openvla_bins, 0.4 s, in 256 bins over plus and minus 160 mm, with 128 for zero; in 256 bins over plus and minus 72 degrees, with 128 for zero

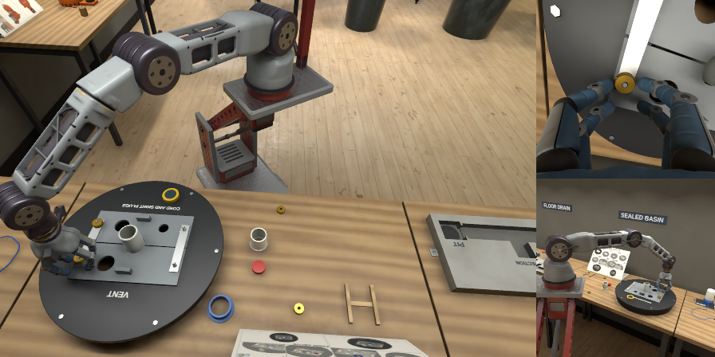R -492 217 780, -3 66 75, 96 -18 20, 32, tips 18 -24 147, 18 24 146, -18 24 146, -18 -24 147. Base. Camera 836, 3 -66 -75

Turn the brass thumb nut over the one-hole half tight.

131 128 129 129 112 109 41 128 132 128 128 124 128 128 124 128 128 133 128 128 128 128
